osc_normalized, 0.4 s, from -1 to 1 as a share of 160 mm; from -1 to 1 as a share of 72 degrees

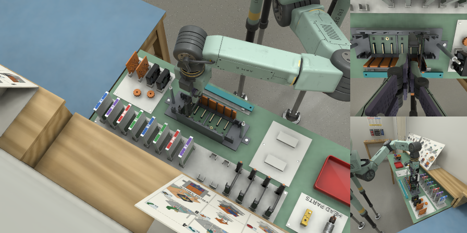R 590 -180 158, 0 0 -100, -14 -99 0, 1. Base. Camera 1029 35 1146, -33 -22 -92, -38 92 -9

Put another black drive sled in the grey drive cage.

[-0.001, -0.002, -0.044, 0.000, 0.000, 0.000, 1.00, 0.000, 0.000, 0.000]
